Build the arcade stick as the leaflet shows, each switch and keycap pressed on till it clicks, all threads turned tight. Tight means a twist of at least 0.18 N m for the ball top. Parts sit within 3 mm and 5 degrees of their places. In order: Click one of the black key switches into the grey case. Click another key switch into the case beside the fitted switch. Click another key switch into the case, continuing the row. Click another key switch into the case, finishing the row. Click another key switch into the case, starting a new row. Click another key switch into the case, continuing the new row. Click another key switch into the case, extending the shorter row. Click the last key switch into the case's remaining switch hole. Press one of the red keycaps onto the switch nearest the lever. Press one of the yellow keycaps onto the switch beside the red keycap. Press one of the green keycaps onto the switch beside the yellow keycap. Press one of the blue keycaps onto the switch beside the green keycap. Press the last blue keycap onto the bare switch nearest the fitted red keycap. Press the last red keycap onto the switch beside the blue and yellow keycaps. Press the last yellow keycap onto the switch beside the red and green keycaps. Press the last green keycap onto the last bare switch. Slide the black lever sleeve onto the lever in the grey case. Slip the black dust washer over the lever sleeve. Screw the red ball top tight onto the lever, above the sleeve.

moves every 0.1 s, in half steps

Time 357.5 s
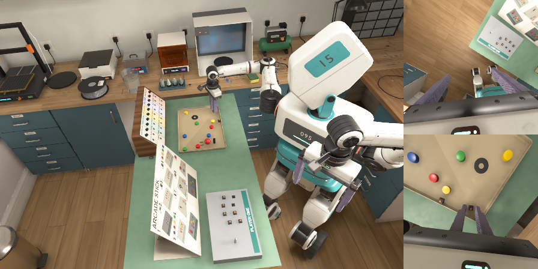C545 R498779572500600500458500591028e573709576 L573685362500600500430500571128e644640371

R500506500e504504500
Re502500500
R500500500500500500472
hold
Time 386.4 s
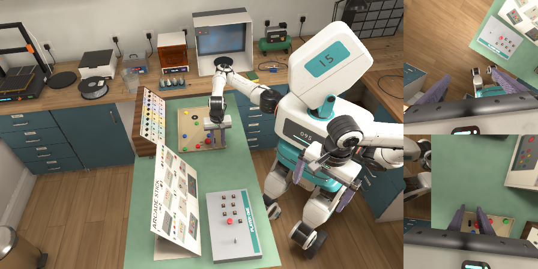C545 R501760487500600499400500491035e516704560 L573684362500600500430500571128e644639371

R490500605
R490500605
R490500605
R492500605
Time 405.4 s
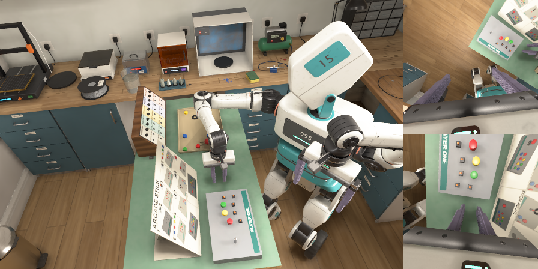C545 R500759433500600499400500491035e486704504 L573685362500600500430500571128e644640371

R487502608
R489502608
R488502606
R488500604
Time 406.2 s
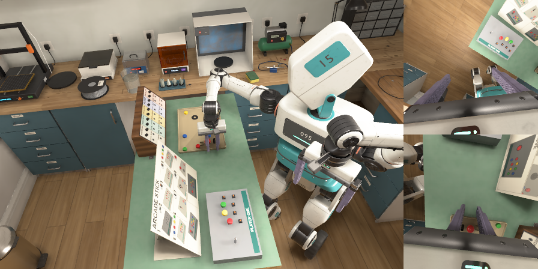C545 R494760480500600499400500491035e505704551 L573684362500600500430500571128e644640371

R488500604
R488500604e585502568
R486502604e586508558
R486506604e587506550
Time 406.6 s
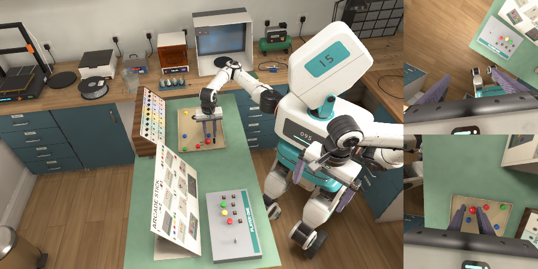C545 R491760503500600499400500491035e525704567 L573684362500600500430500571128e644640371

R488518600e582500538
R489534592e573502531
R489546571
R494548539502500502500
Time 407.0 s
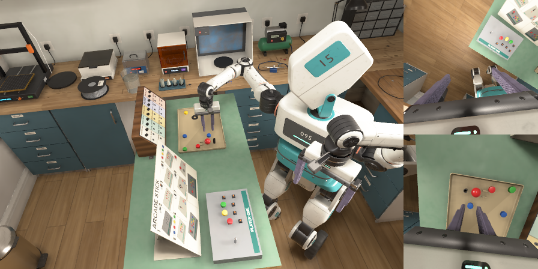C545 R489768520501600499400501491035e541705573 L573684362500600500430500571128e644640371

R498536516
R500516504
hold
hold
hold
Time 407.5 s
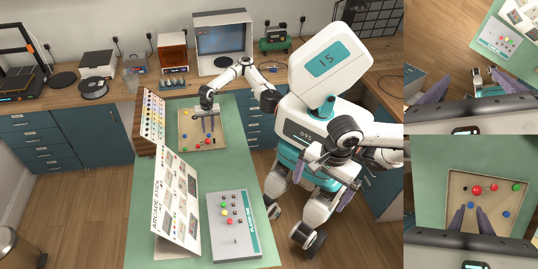C545 R489771521500600500400500491035e543704574 L573684362500600500430500571128e644640371

R500518500
R500536500
R500540500
R500536500e498506500
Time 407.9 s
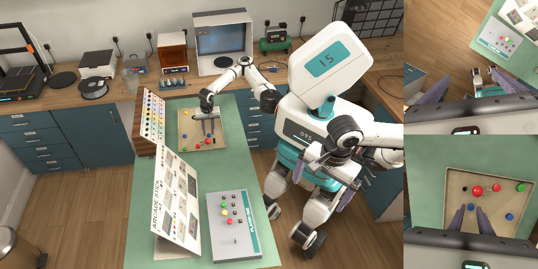C545 R489777521500600500400500491035e543704574 L573684362500600500430500571128e644640371

R500522500
R500506500
hold
R502500498500500500465
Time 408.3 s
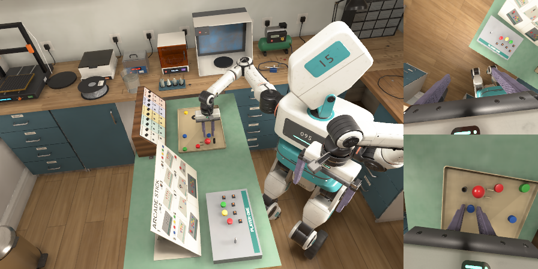C545 R489780521500600500400500491035e543705574 L573684362500600500430500571128e644640371

R500500500
R500500500
hold
hold
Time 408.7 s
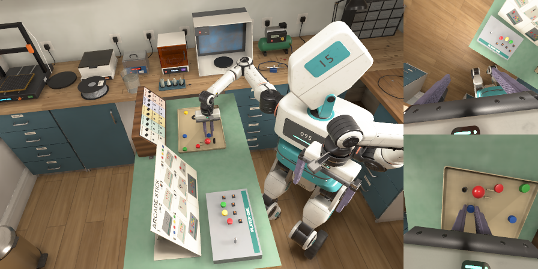C545 R489780521500600500400500491023e543705574 L573684362500600500430500571128e644640371

hold
R500496500
R500476498
R501454492
R505436469
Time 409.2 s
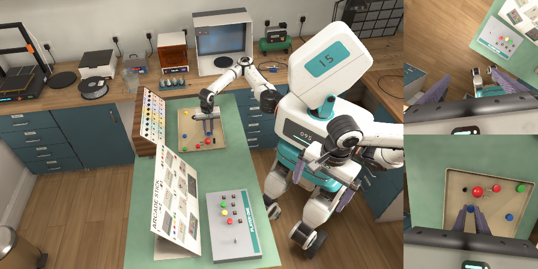C545 R489777521500600500400500491022e543704574 L573684362500600500430500571128e644640371

R508430441
R512448418e429506475
R512470402e416506464
R514486394e407500453
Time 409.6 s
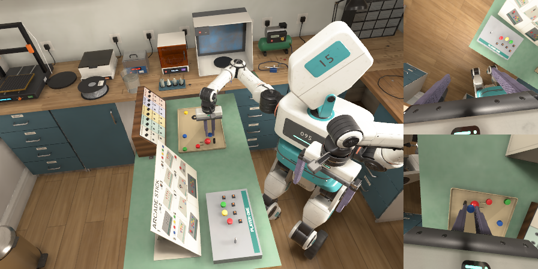C545 R492764504500600501400500491023e529705568 L573684362500600500430500571128e644639371

R515496392
R517500392
R518500394
R516500394
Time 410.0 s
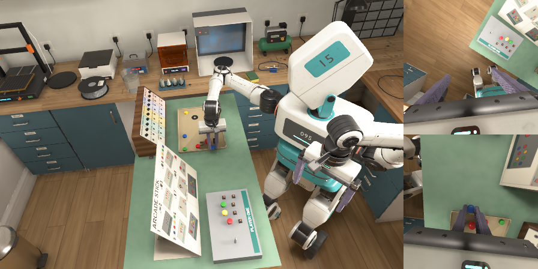C545 R495763480500600501400500491023e508704553 L573684362500600500430500571128e644640371

R516500394
R516500394
R516500394e444496397 Le500500500
R516500394
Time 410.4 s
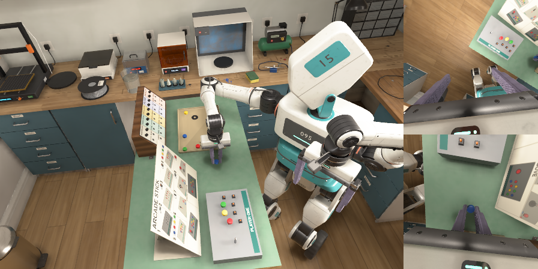C545 R499763457500600501400500491023e492705530 L573684362500600500430500571128e644639371

R513498392
R514500394
R516500394
R516500396
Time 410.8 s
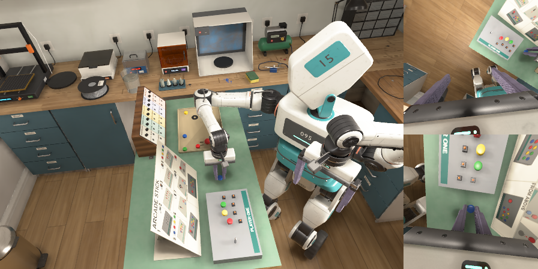C545 R502763433500600501400500491023e486704505 L573684362500600500430500571128e644639371

R514502400
R510508423
R507514449
R502510476
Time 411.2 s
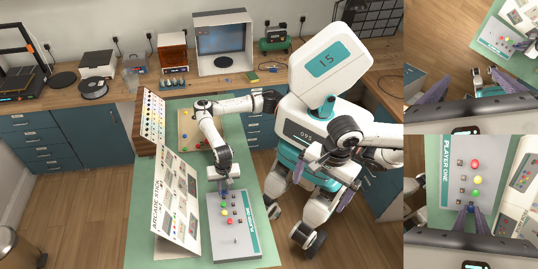C545 R505765416500600501400500491023e486705488 L573685362500600500430500571128e644639371

R499504492
hold
hold
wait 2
R500508502
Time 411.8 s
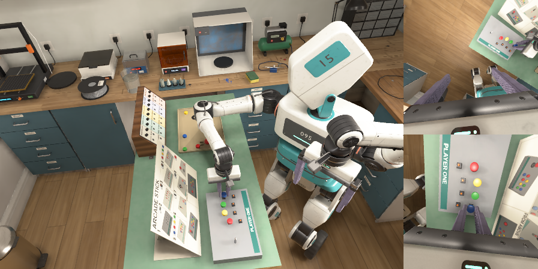C545 R505765415500600500400500491022e486705487 L573684362500600500430500571128e644640371

R498516502
R498518502e499500506
R500514500
R500512500
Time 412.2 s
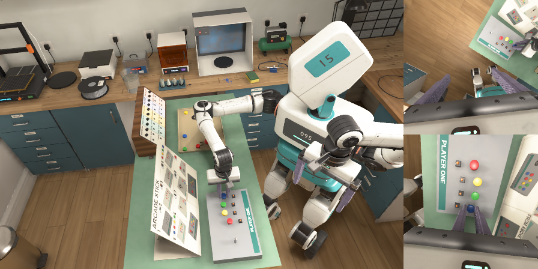C545 R505768415500600500400500491022e486706488 L573684362500600500430500571128e644639371

R500516500
R500518500
R500522500500500498500
R500510502
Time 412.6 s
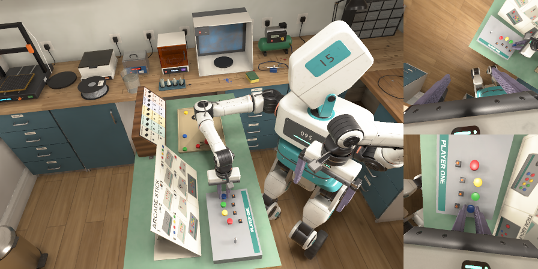C545 R505769415499600500400499491022e486706488 L573684362500600500430500571128e644639371

R500498502
R500496502
hold
hold
hold
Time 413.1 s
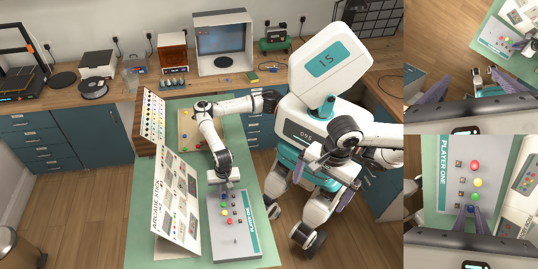C545 R505769415500600500400500491022e486706488 L572684362500600500430500571128e644640371

R500496500500500500510
R500496500500500500507
hold
hold
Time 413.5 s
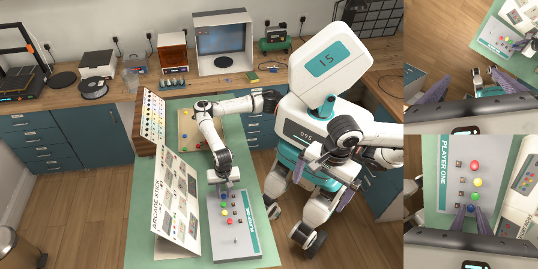C545 R505768415500600500400500491030e486706488 L573684362500600500430500571128e644639371

R498496502
R495480509
R490464521500500500505
R477462551
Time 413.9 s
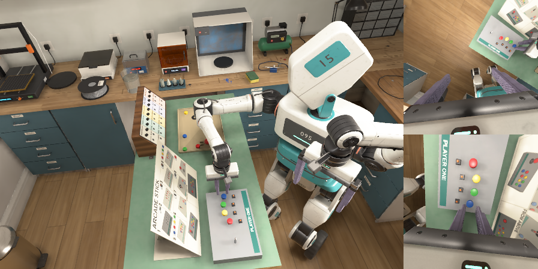C545 R503763419500600500400500491029e486704490 L573685362500600500430500571128e644639371

R465470578
R459482591
R455492595
R455498597
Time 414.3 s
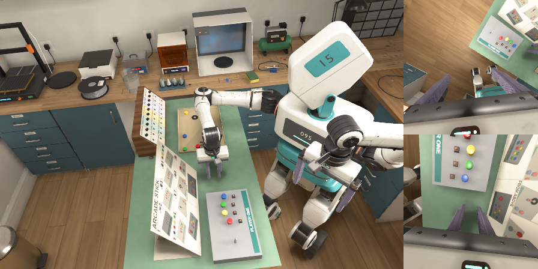C545 R494760439500600499400500491034e486704511 L573684362500600500430500571128e644640371

R457500597
R457500595
R455500595
R455502597
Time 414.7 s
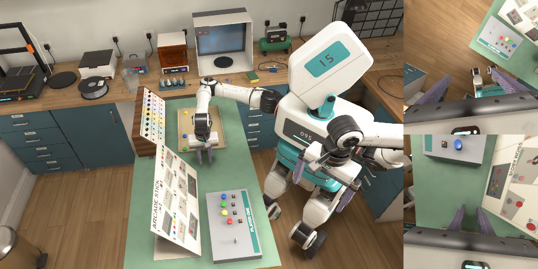C545 R485759457501600499400500491034e493704532 L573684362500600500430500571128e644640371

R455502597
R455500595502500502500
R455500595
R455500595
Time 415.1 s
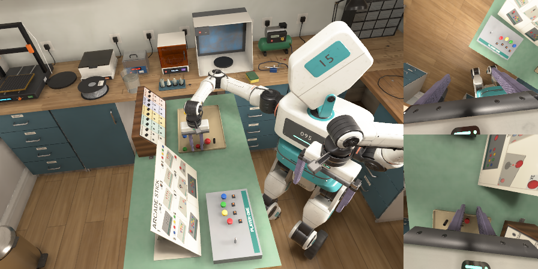C545 R474760481500600499400500491034e503704548 L573684362500600500430500571128e644640371

R455500597
R455500597
R455500595
R455504595e531504529
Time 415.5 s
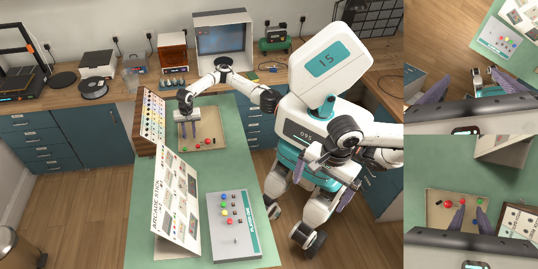C545 R464760502500600499400500491034e513704558 L573684362500600500430500571128e644640371

R455510593e526508524
R459526589e522504520
R464542578e520500516
R477548551
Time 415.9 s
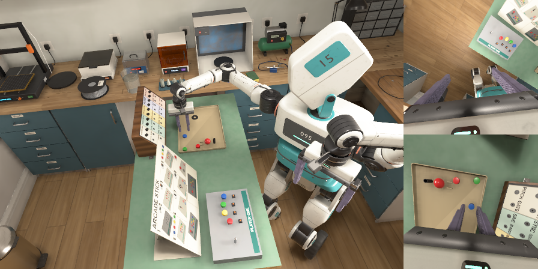C545 R456767521501600499400501491034e518705562 L573684362500600500430500571128e644640371

R488544523
R497526508
R500508502
hold
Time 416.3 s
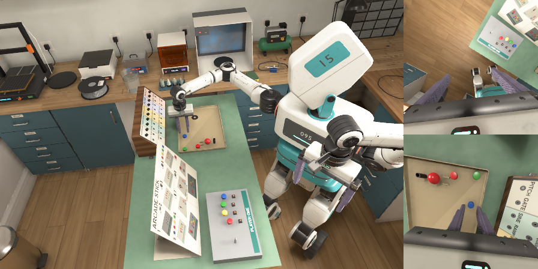C545 R455771522500600500400500491034e519704562 L573684362500600500430500571128e644640371

hold
R500518500
R502538500
R502542498
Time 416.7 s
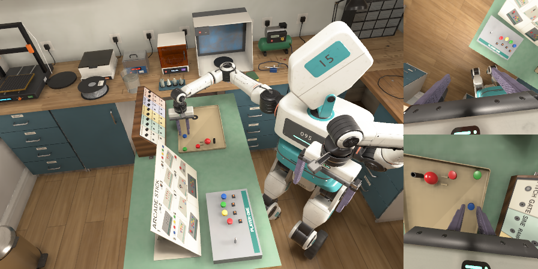C545 R455775522500600500400500491034e519704562 L573684362500600500430500571128e644640371

R502536498
R500520500
hold
R500500500
R500500500500500500466
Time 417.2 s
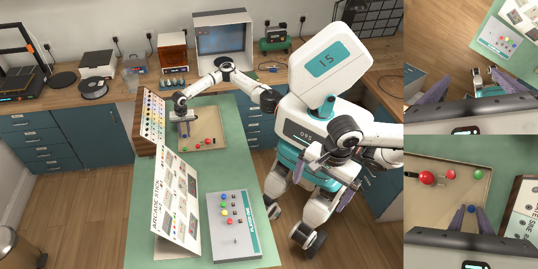C545 R455780522500600500400500491034e518704562 L573684362500600500430500571128e644640371

hold
hold
hold
hold
hold
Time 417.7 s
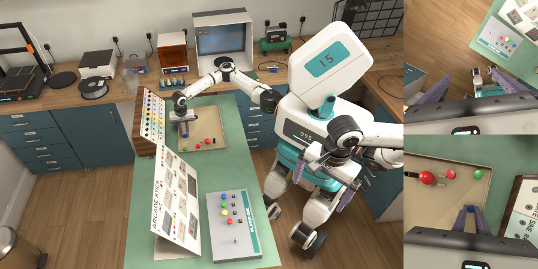C545 R455780522500600500400500491022e518704562 L573684362500600500430500571128e644640371

R500496498
R500476498
R503454494
R514436477
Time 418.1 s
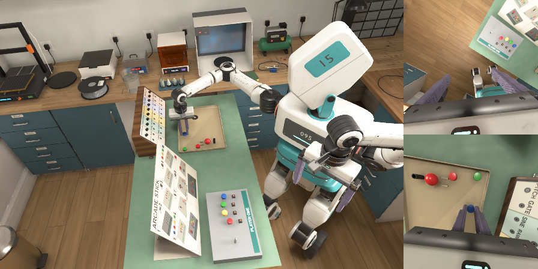C545 R456773521500600500400500491022e519704562 L573684362500600500430500571128e644640371

R522426454
R531440431
R540464416
R545484407
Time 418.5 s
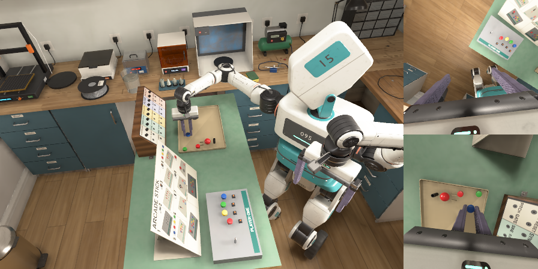C545 R463762505499600500400499491022e515704560 L573684362500600500430500571128e644640371

R547494405
R547500405
R545500403
R545500403
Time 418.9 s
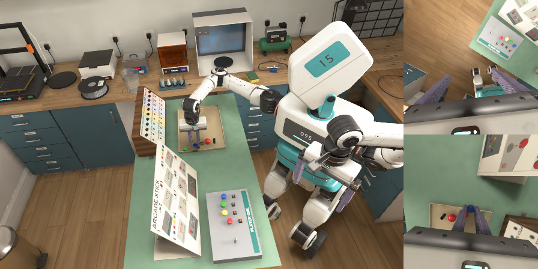C545 R473762484500600501400500491022e507704552 L573684362500600500430500571128e644640371

R547500405
R547500405e454496440 Le502500500
R545500405
R545500403
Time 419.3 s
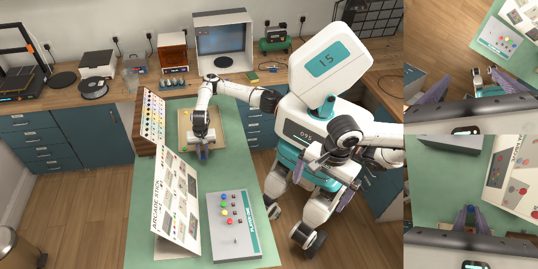C545 R484762463500600501400500491022e496704538 L573684362500600500430500571128e644639371

R547502405
R545500405
R545500405
R547500405
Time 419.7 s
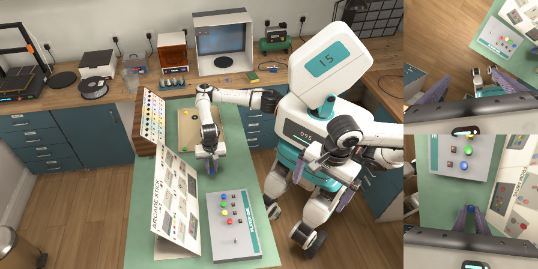C545 R494762442500600501400500491022e488704518 L573684362500600500430500571128e644639371

R547500405e483494405
R545500403e490492402
R545500403e498494398
R545500405
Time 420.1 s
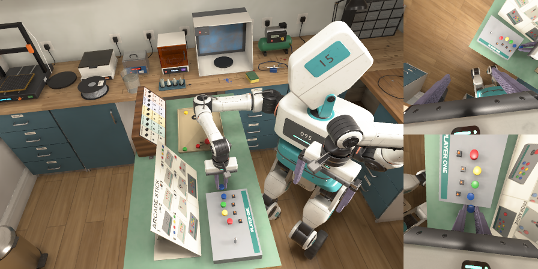C545 R504762420500600501400500491022e486703495 L573685362500600500430500571128e644639371

R545498405
R545500405
R545500405
R545500405
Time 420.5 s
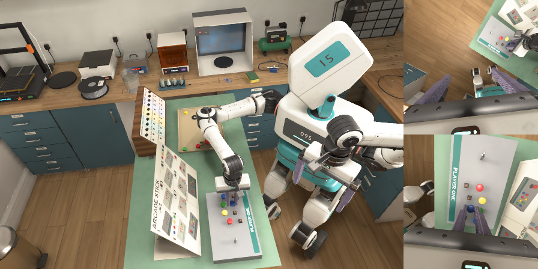C545 R514762399500600501400500491022e490703472 L573684362500600500430500571128e644639371

R541504411
R532514433
R520520458
R508514481
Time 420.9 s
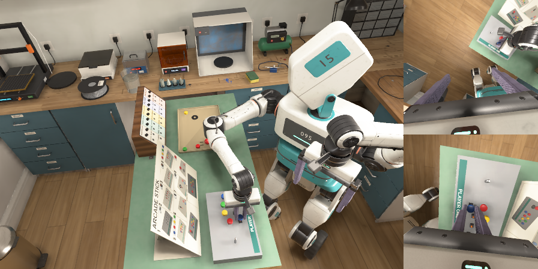C545 R521765386500600501400500491022e497703458 L573684362500600500430500571128e644639371

hold
R500502500
hold
hold
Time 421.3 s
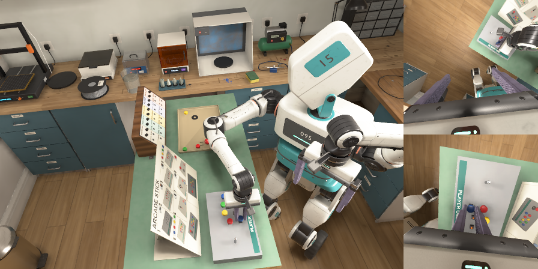C545 R521765386500600500400500491022e497704457 L573684362500600500430500571128e644639371

R500508502
R500516502
R500518500
R500514500
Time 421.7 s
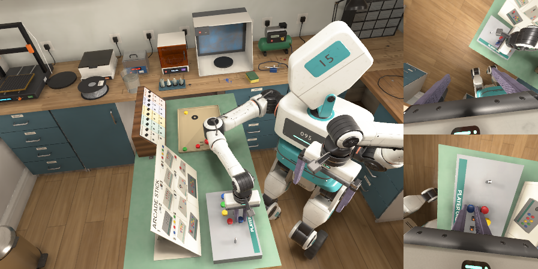C545 R521768386500600500400500491022e497705458 L573684362500600500430500571128e644639371

R500514500
R498516500
R498518500
R498522500
